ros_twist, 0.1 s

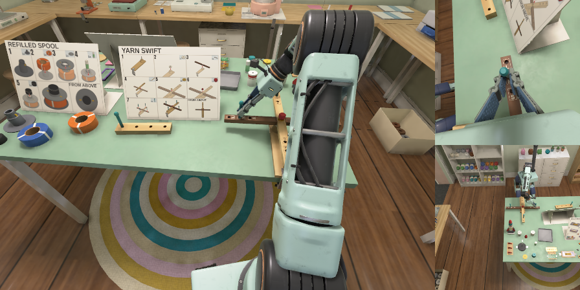R 615 -76 103, 11 53 -84, 98 -21 0, 11. Base. Camera -2 122 598, 67 -11 -74, -16 -99 0

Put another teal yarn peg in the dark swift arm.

twist: {linear: {x: 0.000, y: 0.000, z: 0.000}, angular: {x: 0.00, y: 0.00, z: 0.00}}
gripper: {position: 0.000}
cmd_vel: {linear: {x: 0.000, y: 0.000}, angular: {z: 0.00}}
